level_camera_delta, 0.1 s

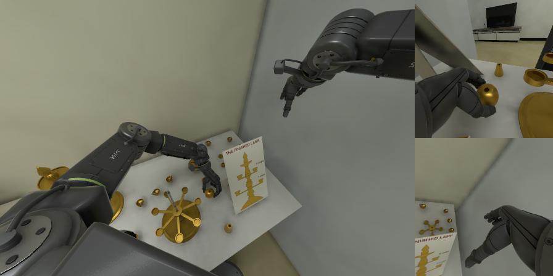R 237 233 369, 0 100 0, 32 0 95, 81, tips 13 -10 103, 18 89 104, 3 90 105, -11 90 102, -24 88 86. L 13 647 267, -18 83 -52, -94 0 33, 37, tips 12 -13 104, 20 -62 106, 5 -61 105, -8 -34 50, -18 -33 45. Base. Camera 1439, 0 72 70, 100 0 0

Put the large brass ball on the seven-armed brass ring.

R499500500500500500500 L471438517500502499485t503475495i498513497m500512496r500499498l500499498 B500500500
